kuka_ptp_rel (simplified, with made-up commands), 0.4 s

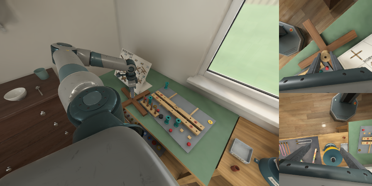R joints 112 48 -96 97 -74 99 -131, 603 -303 391, 0 0 -100, 0 100 0, 128. L joints 90 104 -113 117 79 -70 -2, 311 612 85, 0 0 -100, 29 96 0, 38. Torso joints 722. Base. Head 62 45. Camera 92 73 689, 33 62 -71, 88 -47 0

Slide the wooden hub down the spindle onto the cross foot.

R: PTP_REL {A1 0.01, A2 0.04, A3 0.01, A4 0.05, A5 0.00, A6 0.00, A7 0.01}
L: PTP_REL {A1 -2.75, A2 -2.58, A3 -3.81, A4 -2.16, A5 -1.93, A6 6.44, A7 1.43}
L: GRIP(25.5)
